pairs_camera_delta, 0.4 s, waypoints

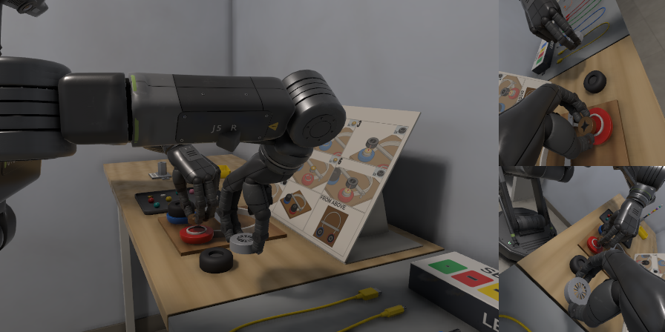R -6 106 574, -1 98 21, -60 -17 78, 40, tips 14 19 124, 24 74 125, 6 74 125, -10 43 56, -22 42 51. L -105 96 770, 7 97 25, -72 -13 68, 25, tips 15 -25 124, 24 -64 125, 6 -65 125, -10 -42 57, -22 -41 52. Base. Camera 315, 0 -98 -21

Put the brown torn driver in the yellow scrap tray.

R: position x=+0 y=+0 z=+0 grip=-15 thumb thumb_x=+2 thumb_y=+34 thumb_z=-11 index index_x=-2 index_y=-18 index_z=-5 middle middle_x=+0 middle_y=-17 middle_z=-5 ring ring_x=+0 ring_y=+0 ring_z=+0 little little_x=+0 little_y=+0 little_z=+0 | L: position x=-2 y=-51 z=+88 rotation rx=+0.1 ry=-10.4 rz=-2.2 grip=-14 thumb thumb_x=+2 thumb_y=-11 thumb_z=-2 index index_x=-2 index_y=+7 index_z=-1 middle middle_x=+0 middle_y=+4 middle_z=-1 ring ring_x=-1 ring_y=-1 ring_z=-1 little little_x=+0 little_y=+0 little_z=+0 | base forward=+0 left=+0 turn_left=+0.0
